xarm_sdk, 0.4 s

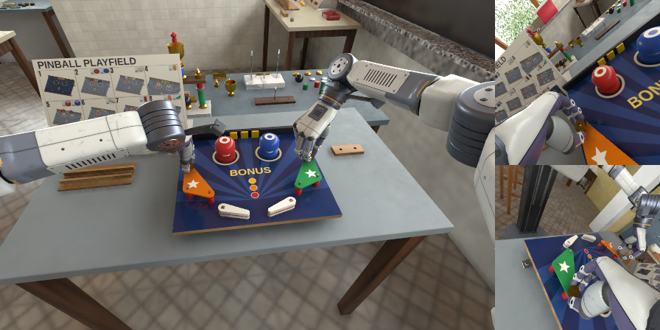R 610 -240 892, -1 0 -100, -53 85 1, 15, tips 14 29 124, 24 60 126, 5 58 125, -10 43 56, -22 41 51. L 610 89 891, 0 1 -100, -100 -4 0, 16, tips 12 -31 123, 24 -62 125, 6 -61 124, -10 -43 56, -22 -42 51. Base. Head -7 44. Camera 132 -9 1334, 72 -9 -69, -12 -99 0
right.set_servo_cartesian([610.2, -240.4, 891.5, 179.6, -0.4, -148.2])
right.set_gripper_position(135)
right.move_thumb(14.5, 29.0, 124.3)
right.move_index(23.7, 60.3, 125.6)
right.move_middle(4.7, 58.2, 124.7)
right.move_ring(-10.2, 42.8, 56.2)
right.move_little(-21.9, 41.5, 50.8)
left.set_servo_cartesian([609.6, 88.9, 891.4, -179.9, 0.7, -88.0])
left.set_gripper_position(137)
left.move_thumb(12.1, -31.0, 123.4)
left.move_index(23.7, -62.5, 125.1)
left.move_middle(5.6, -60.5, 124.3)
left.move_ring(-10.3, -43.0, 55.5)
left.move_little(-21.9, -41.6, 50.8)
base.move(0.0, 0.0, 0.0)
head.move(-7.0, 43.8)

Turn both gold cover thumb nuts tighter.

right.set_servo_cartesian([609.5, -242.0, 890.3, 179.8, -0.2, -157.5])
right.set_gripper_position(3)
right.move_thumb(21.6, 56.4, 114.2)
right.move_index(20.7, 43.3, 118.8)
right.move_middle(5.0, 45.2, 118.0)
right.move_ring(-10.6, 42.2, 56.0)
right.move_little(-21.2, 40.6, 51.5)
left.set_servo_cartesian([609.6, 85.3, 891.1, -179.8, 0.6, -97.4])
left.set_gripper_position(0)
left.move_thumb(16.4, -57.8, 113.9)
left.move_index(21.5, -48.3, 120.0)
left.move_middle(5.5, -48.8, 118.9)
left.move_ring(-10.6, -42.5, 56.0)
left.move_little(-21.5, -41.6, 50.8)
head.move(-7.2, 43.7)
